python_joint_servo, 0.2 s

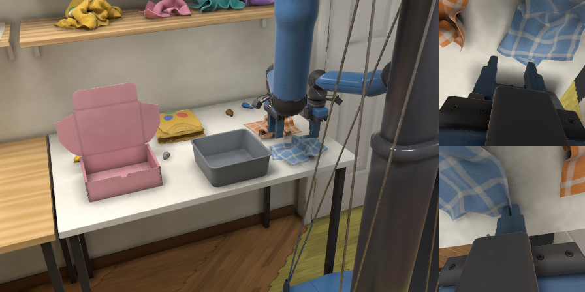R joints -16 6 73 0 -79 -74, 444 -111 804, 1 -1 -100, 100 0 1, 3. L joints -23 4 86 0 -90 -67, 428 68 860, 0 0 -100, -100 0 0, 43. Torso joints 817. Base. Camera -831 763 1584, 82 -31 -48, -37 -93 -3
right.servo_j([-0.285, 0.100, 1.280, -0.009, -1.374, -1.288])
right.gripper.move(0.003)
left.servo_j([-0.399, 0.063, 1.505, 0.001, -1.564, -1.170])
left.gripper.move(0.043)
torso.move(0.817)
base.move(0.000, 0.000, 0.000)

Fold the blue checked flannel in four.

right.gripper.move(0.004)
left.servo_j([-0.402, 0.071, 1.447, 0.002, -1.515, -1.185])
